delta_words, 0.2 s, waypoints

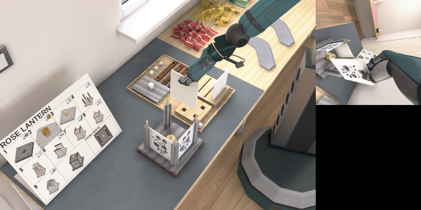R 90 858 822, -44 82 37, -65 0 -76, 1, tips 15 39 125, 24 55 126, 7 55 125. Base. Camera 1197, -1 77 64, 100 1 0

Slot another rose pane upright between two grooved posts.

R left 3 down 20 near 19 ccw 2 close 1t500504499i499497499m500498500 B500500500
